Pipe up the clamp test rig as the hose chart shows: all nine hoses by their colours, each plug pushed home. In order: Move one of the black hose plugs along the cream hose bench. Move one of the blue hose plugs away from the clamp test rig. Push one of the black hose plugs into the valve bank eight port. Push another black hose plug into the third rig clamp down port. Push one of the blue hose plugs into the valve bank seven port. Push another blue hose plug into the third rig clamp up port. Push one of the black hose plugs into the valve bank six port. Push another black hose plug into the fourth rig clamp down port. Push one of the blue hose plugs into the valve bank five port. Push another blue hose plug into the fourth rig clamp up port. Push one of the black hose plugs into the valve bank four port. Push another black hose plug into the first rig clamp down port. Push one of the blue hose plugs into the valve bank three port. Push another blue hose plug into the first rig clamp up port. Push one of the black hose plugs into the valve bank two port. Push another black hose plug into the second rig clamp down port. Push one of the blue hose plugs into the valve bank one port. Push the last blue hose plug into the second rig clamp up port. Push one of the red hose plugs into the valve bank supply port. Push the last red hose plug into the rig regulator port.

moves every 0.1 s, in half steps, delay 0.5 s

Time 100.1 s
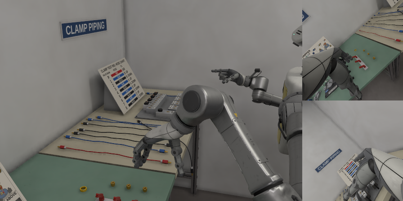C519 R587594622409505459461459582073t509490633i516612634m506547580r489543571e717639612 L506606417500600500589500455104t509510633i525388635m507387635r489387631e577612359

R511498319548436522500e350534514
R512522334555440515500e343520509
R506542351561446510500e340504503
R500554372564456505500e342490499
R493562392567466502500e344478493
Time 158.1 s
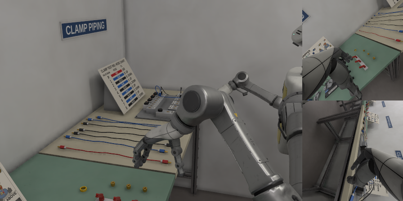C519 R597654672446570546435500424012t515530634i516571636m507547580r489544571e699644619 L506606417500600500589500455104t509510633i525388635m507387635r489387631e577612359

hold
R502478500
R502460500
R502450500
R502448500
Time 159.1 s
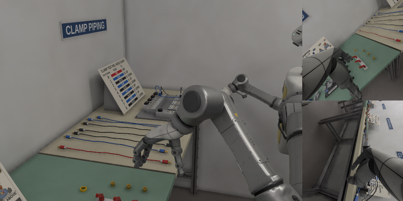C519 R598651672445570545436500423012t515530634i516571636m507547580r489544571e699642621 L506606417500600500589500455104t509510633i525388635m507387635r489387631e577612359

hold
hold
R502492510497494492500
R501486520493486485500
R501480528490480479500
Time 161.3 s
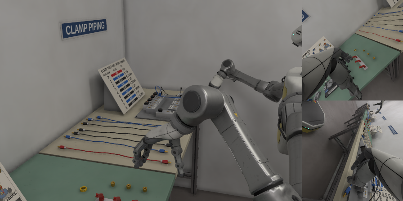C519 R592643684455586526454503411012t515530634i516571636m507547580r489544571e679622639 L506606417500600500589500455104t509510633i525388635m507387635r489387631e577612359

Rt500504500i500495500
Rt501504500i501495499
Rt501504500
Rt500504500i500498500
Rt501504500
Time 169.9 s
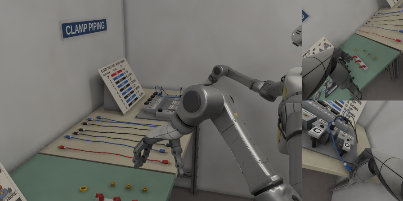C519 R586653703500600500417501556000t518542623i519561624m507547580r489543571e674621640 L506606417500600500589500455104t509510633i525388635m507387635r489387631e577612359

Rt500506498i501495498m500500496r500500497
Rt500507498i501494498m500500497r500500497
Rt500508497i501494497m500500497r500500497
Rt500508497i501493497m500500497r500500497
Rt501508496m500500497r500501497
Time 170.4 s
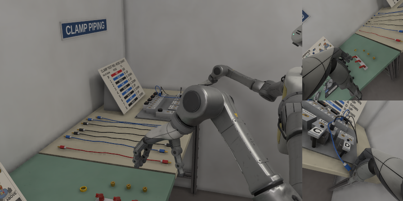C519 R586653703500600500417501556000t519544622i519559623m507547578r489544569e674621640 L506606417500600500589500455104t509510633i525388635m507387635r489387631e577612359

hold
Rt501508496m500500497r500501497
R506498497t501508497m500500497
R508500499
R509500503t500508496i501492496m500501498r500501499
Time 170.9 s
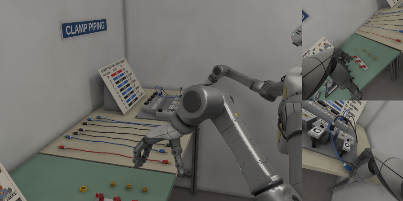C519 R586653703500600500417501556000t519544623i519559624m507547573r489544564e674621640 L506606417500600500589500455104t509510633i525388635m507387635r489387631e577612359

R507500507t500508496
R506500513t500508496m500502499r500502499
R508500521t500509497
R507500527t500509497
R507500531t500509497
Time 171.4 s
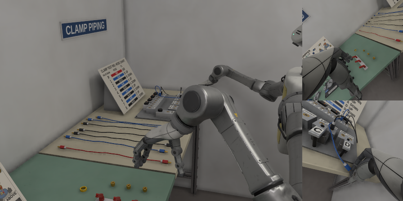C519 R587654703500600500417501557000t519544623i519559624m507547569r489545561e674621640 L506606417500600500589500455104t509510633i525388635m507387635r489387631e577612359

R508500533t500509496
R510498533t500508496
R509500531t500508496
R507500527t500508496
R505498519t500509496
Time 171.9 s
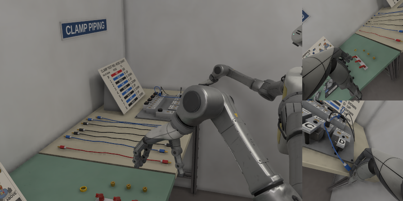C519 R588654709500600499417501556000t519544623i519559623m507549568r489547560e672620641 L506606417500600500589500455104t509510633i525388635m507387635r489387631e577612359

R504498511t500509497i501493497
R503498506t500509497
Rt500509496
Rt500508496
Rt500508496
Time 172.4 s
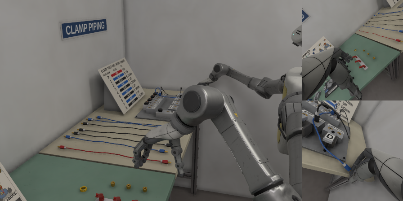C519 R590654716500600499417501556000t519544623i519559623m507549568r489547560e667617642 L506606417500600500589500455104t509510633i525388635m507387635r489387631e577612359

Rt500505498i501496498
R502496500t500501500i500499500
R502494500t500499500i500501500
hold
R499496496t500498500i500502500
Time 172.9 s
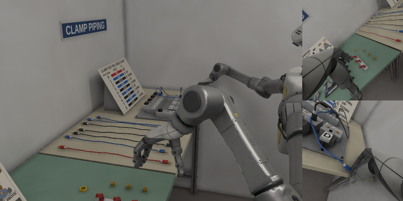C519 R590654717500600500417501556000t519545623i519559624m507549568r489547560e667617642 L506606417500600500589500455104t509510633i525388635m507387635r489387631e577612359

R494494489
R494494487t499495500i499505500
R497496492t499491500i499508500m500499505r500498505
Rt498489500i498510500m500498508r500497507
Rt499492499i499507500m500498508r500497507
Ri500503500m499500506r500499505
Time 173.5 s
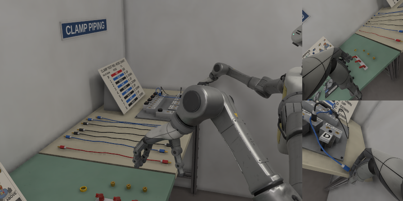C519 R590653717500600500417501556000t518543623i519561624m507549568r489547560e667617642 L506606417500600500589500455104t509510633i525388635m507387635r489387631e577612359

Rm499500504r500500504
Ri500499500m500500503r500500503
Rm500500502
hold
hold
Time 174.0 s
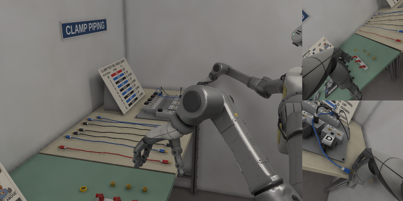C519 R589653716500600500417501556011t517532622i518571624m507547576r489544568e667617642 L506606417500600500589500455104t509510633i525388635m507387635r489387631e577612359

R499498492500496502500
R498498486500492502500
R497500482500490500500
R497500482500490500500
R498502486
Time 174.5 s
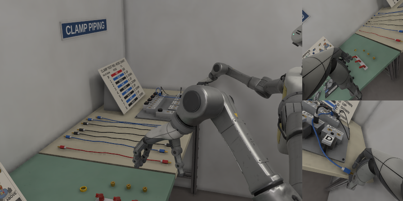C519 R589653716500600500417501556012t516531622i518571624m507547580r489544571e667617642 L506606417500600500589500455104t509510633i525388635m507387635r489387631e577612359

R498504490500496500500
hold
hold
R502498498
hold
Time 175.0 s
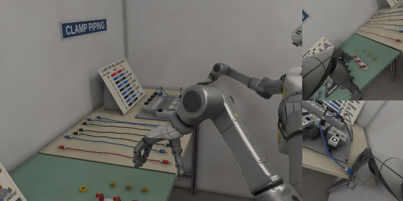C519 R587653712500600500414500550012t516531622i518571624m507547580r489544571e668618642 L506606417500600500589500455104t509510633i525388635m507387635r489387631e577612359

Rt500501500i500498500
Rt501504500i501495500
hold
Rt501504500i501495500
Rt500504500i500495500
Rt501504500i500495500
Rt500504501i500495500
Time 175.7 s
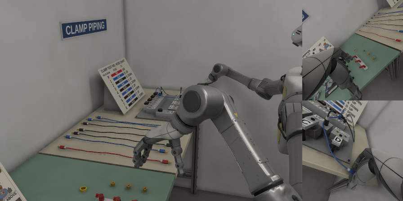C519 R587654712500600500413500549011t517531622i518570624m507547580r489544571e668619641 L506606417500600500589500455104t509510633i525388635m507387635r489387631e577612359

Rt500501500i500498499
Rt500504498i501495497m500500498r500500498
Rt501507496i502492495m500500496r500500497
Rt500507497i501493496r500500497
Rt500507498i501493497m500500497r500500497
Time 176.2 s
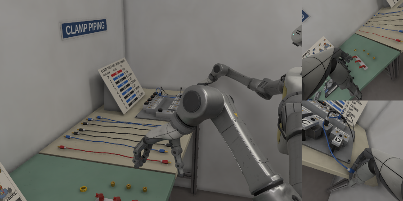C519 R587653712500600500413500549002t517537623i519564625m507547580r489544571e668619641 L506606417500600500589500455104t509510633i525388635m507387635r489387631e577612359

Rt500507498m500500497r500500497
Rt500507498m500500497r500500497
Rt500507498m500500497r500501497
R504496497t500507498m500500497r500501497
R508488497500502500500
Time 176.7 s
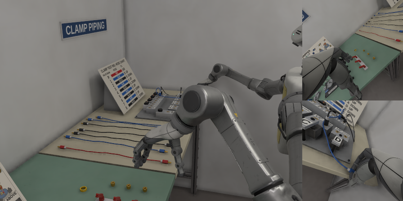C519 R587654712500600500413500549001t518538621i519563623m507547576r489544568e668619641 L506606417500600500589500455104t509510633i525388635m507387635r489387631e577612359

R515482491498506502500t500507498m500500497r500501497
R527484483496508503500
R538490475493508505500
R545496468491508506500t500507498m500501498r500501499
R550502463487508508500e554522483
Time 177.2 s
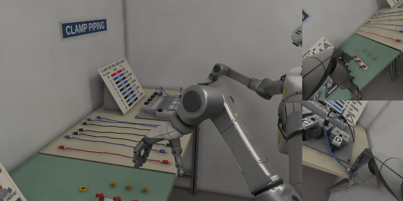C519 R588653711500600500413500550001t518538622i519563623m507547571r489545563e669618642 L506606417500600500589500455104t509510633i525388635m507387635r489387631e577612359

R550512463484508511500
R546526463480506514500
R533540470474502517500
R520552476471498517500
R511556482471498517500
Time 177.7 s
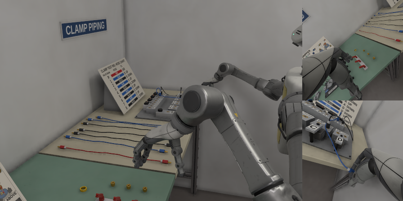C519 R597651704495600494417499556001t518538622i519563623m507548568r489546560e682621639 L506606417500600500589500455104t509510633i525388635m507387635r489387631e577612359

R505552485474498517500
R504542489480498516500t500507498i501492497
R503530491486498511500t500507498
R503516493491498506500t500507498
Rt500506497
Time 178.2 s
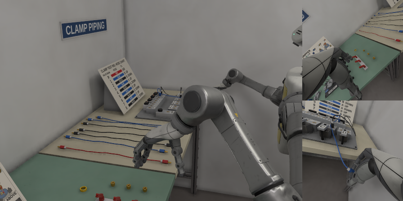C519 R604662696480594472419500558001t518538622i519563624m507548567r489546560e688631633 L506606417500600500589500455104t509510633i525388635m507387635r489387631e577612359

R502500500t500506497
Rt500506498
Rt500505499i501494497
Rt500502500i500498499
Rt500499500i500501500
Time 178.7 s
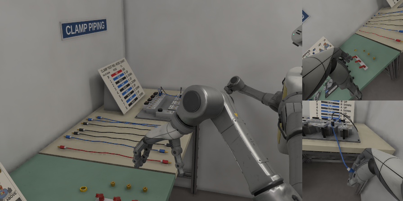C519 R604669694473588461418500557001t518538622i519563624m507548567r489546560e685636631 L506606417500600500589500455104t509510633i525388635m507387635r489387631e577612359

hold
Rt500499500i500501500
R502498498t500499500
Rt500497500i500503500
Rt499493500i499507499m500499504r500499503
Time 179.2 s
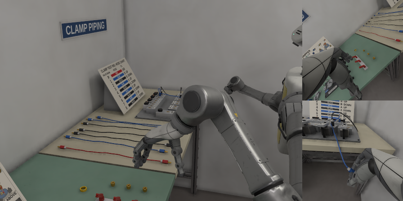C519 R604669694473588461418500557002t518538622i518564624m507548567r489546560e684636631 L506606417500600500589500455104t509510633i525388635m507387635r489387631e577612359

Rt499493500m500498507r500498506
Rt499496500m500498508r500497507
Ri500501500m500500507r500498507
Rm500501505
Rm500501504r500500503
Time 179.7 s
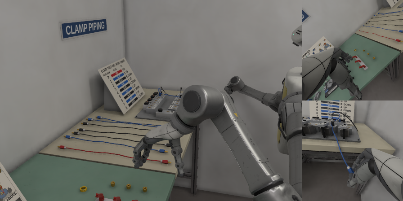C519 R604669694473588461418500557006t517535622i518567624m507548567r489546560e685636631 L506606417500600500589500455104t509510633i525388635m507387635r489387631e577612359

hold
hold
hold
hold
hold
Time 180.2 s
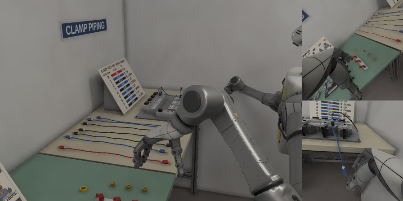C519 R604669694473588461418500557013t516530622i518572624m507547578r489543570e685636631 L506606417500600500589500455104t509510633i525388635m507387635r489387631e577612359

hold
hold
hold
hold
hold
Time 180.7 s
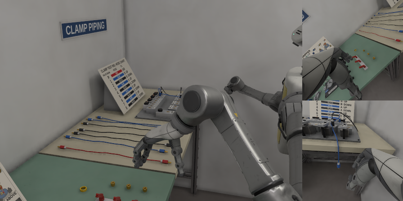C519 R604669694473588461418500557013t516530622i518572624m507547580r489543571e685636631 L506606417500600500589500455104t509510633i525388635m507387635r489387631e577612359

hold
hold
hold
hold
hold
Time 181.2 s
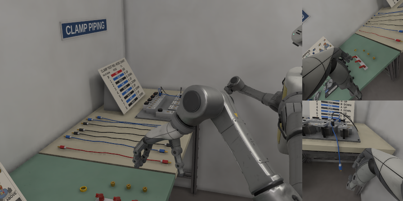C519 R604669694473588461418500557013t516530622i518572624m507547580r489543571e685636631 L506606417500600500589500455104t509510633i525388635m507387635r489387631e577612359

Rt500499502i500501502
Rt498493507i498510508
Rt496479512i498525512
Rt494467510i499530509
Rt495470504i501524503
